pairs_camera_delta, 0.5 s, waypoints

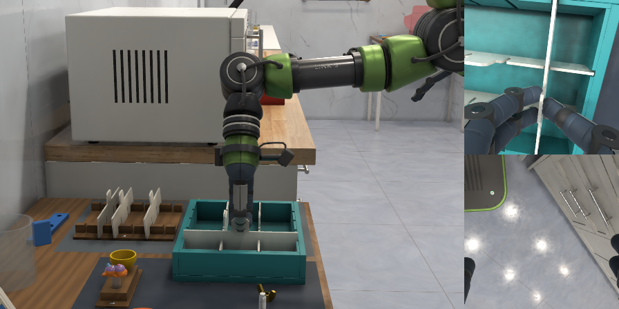R 494 -105 1504, -28 86 42, -77 -47 43, 126, tips 0 -75 146, 12 74 147, -12 74 147. L 14 111 1091, 0 93 36, -4 36 -93, 0, tips 0 7 145, 12 -7 146, -12 -7 146. Base. Camera 470, 1 -97 -25

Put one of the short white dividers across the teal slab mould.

R: position x=+0 y=+0 z=+0 index index_x=+0 index_y=+0 index_z=+0 middle middle_x=+0 middle_y=+0 middle_z=+0 | L: position x=-1 y=+14 z=+4 thumb thumb_x=+0 thumb_y=-18 thumb_z=-10 index index_x=+0 index_y=+17 index_z=-9 middle middle_x=+0 middle_y=+16 middle_z=-8 | base forward=+0 left=+0 turn_left=+0.0
